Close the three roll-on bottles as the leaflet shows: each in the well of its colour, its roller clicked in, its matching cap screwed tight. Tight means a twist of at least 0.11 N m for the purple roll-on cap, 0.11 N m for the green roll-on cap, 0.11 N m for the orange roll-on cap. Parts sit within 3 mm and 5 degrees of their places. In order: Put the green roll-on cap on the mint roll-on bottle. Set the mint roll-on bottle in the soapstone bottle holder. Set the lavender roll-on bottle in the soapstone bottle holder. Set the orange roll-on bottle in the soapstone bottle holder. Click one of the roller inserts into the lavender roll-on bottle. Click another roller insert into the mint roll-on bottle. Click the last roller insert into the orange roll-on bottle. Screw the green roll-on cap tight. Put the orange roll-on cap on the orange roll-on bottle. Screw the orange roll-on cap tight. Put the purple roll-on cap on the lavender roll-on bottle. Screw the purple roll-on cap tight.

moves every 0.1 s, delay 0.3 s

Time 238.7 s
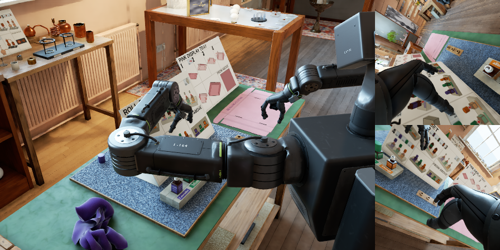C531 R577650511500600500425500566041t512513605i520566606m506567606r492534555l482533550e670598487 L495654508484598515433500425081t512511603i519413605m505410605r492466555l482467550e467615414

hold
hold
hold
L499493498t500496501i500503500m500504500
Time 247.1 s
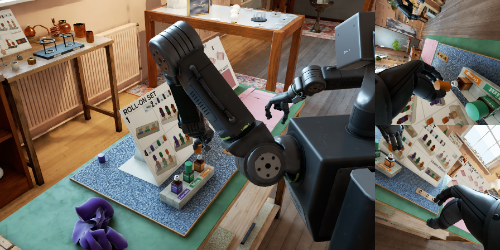C531 R580650511500600500427500568041t512512605i520566606m506567606r492534555l482533550e671598484 L511665490470591529430500428019t512477604i520447605m505446605r491464547l482465543e495558428

hold
Lt501490497m500505498
L501501499500500499500
L502503499500500498500
L502504499500500497500t501489498i499506498
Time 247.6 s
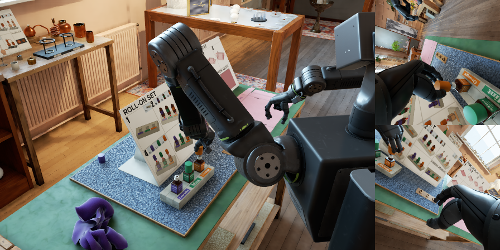C531 R580650511500600500427500568041t512512605i520566606m506567606r492534555l482533550e671598484 L512666490470591530430500429019t512478604i520446606m505445605r491464547l482465543e494560430

L501505499
L501505499
L501505499t501489497
L501505499
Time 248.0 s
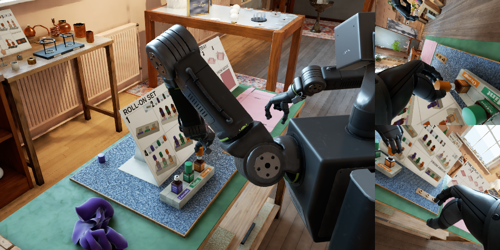C531 R580650511500600500427500568041t512512605i520566606m506567606r492534555l482533550e671598484 L512667490472591530430502429019t513478604i520446606m505445605r491464547l482465543e492561430

L501505499
L501506499t501488497m500506498
L501506499i499506498
L500505499
